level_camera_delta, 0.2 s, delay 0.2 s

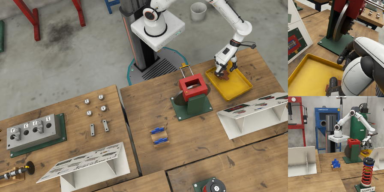R 359 1329 789, 14 94 -30, -90 0 -43, 27, tips 24 33 155, 23 101 156, 9 62 104, -14 58 89, -31 56 80. Camera 1440, -13 89 44, 99 14 0

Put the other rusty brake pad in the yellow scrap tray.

R452396477493510499500t500500500i500500500m500500500r500500503l500500503
